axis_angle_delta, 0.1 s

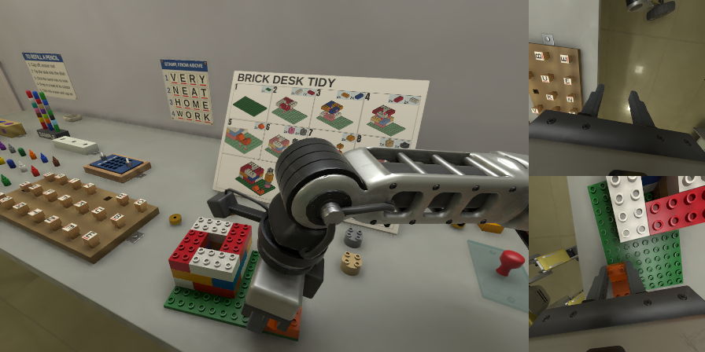R 317 5 27, 6 24 -97, 97 -24 0, 30. L 340 380 122, 0 0 -100, -87 50 0, 44. Base. Head 0 30. Camera 130 0 336, 87 0 -50, 0 -100 0

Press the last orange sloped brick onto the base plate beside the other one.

right position: 0.0 0.0 0.0; rotation: 0.00 0.00 1.00 0.5; gripper: 5.0
left position: 0.0 0.0 0.0
base: 0.0 0.0 0.0
head: -0.1 0.0
